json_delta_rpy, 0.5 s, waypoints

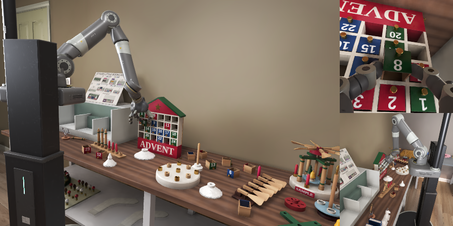R 467 -308 223, 58 -5 -81, 10 100 0, 37, tips 0 -31 176, 30 95 176, 0 29 177, -30 94 177. Base. Camera -847 -867 517, 95 28 -16, 29 -96 5

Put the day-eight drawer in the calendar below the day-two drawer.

{"arm": {"position": {"x": 11.1, "y": -2.8, "z": 0.4}, "rotation": {"roll": -0.1, "pitch": 0.0, "yaw": 0.0}, "grip": 0.14, "thumb": {"thumb_x": 0.0, "thumb_y": 30.4, "thumb_z": -11.7}, "index": {"index_x": 0.0, "index_y": 0.1, "index_z": -0.1}, "middle": {"middle_x": 0.0, "middle_y": -44.9, "middle_z": -20.9}, "ring": {"ring_x": 0.0, "ring_y": -0.3, "ring_z": 0.1}}}
